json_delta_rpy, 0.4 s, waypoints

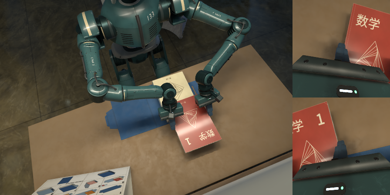R 530 8 885, 51 -8 -86, -6 -100 5, 0. L 529 208 885, 51 5 -86, 2 -100 -4, 0. Base. Camera 840 -142 1878, -46 7 -89, 32 94 -9

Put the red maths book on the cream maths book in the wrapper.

{"right": {"position": {"x": -4.2, "y": 18.2, "z": 3.9}, "rotation": {"roll": 2.6, "pitch": -0.4, "yaw": 1.6}}, "left": {"position": {"x": -2.9, "y": -15.1, "z": 3.8}, "rotation": {"roll": -2.4, "pitch": -0.1, "yaw": -1.8}}, "base": {"forward": -1.6, "left": 0.0, "turn_left": 0.0}}
